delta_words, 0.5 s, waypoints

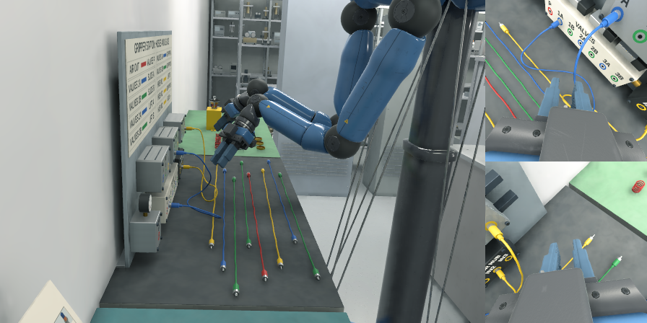R -67 353 1608, -58 71 41, 59 0 81, 23. L -54 387 1262, -52 71 -48, -68 0 73, 23. Base. Camera 529, 1 29 96, 100 -5 0

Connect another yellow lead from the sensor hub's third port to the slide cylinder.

R right 8 down 49 away 49 cw 28 L right 16 down 28 near 180 ccw 32 B500500500
